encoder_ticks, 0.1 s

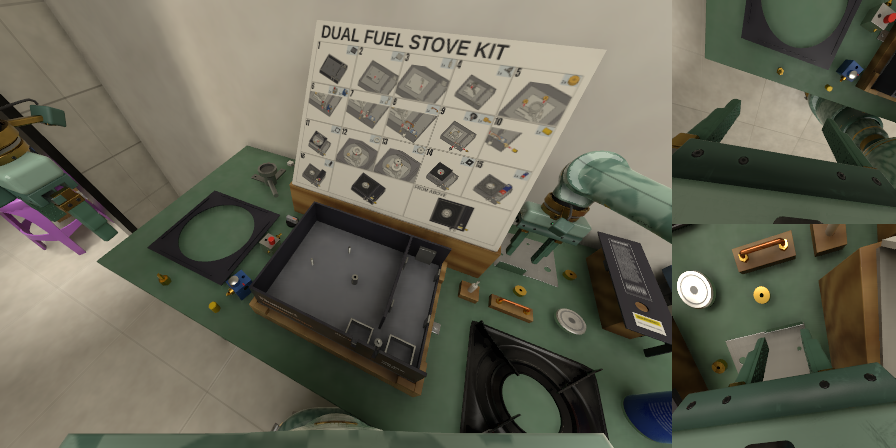R joints 66 63 -67 78 121 -111 -105, 464 -448 65, -18 10 -98, 45 89 1, 44. L joints 86 79 -62 113 143 -133 63, 401 413 256, 0 0 -100, -34 -94 0, 110. Torso joints 314. Base. Head 0 50. Camera 153 0 546, 64 0 -76, 0 -100 0
2804,2760,1289,2935,3428,785,857,44,3021,2951,1338,3336,3677,535,2766,110,314,0,0,2048,2048,2615

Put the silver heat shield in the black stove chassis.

2801,2777,1284,2959,3417,815,954,27,3021,2951,1338,3337,3678,535,2766,110,314,0,0,2048,2048,2615
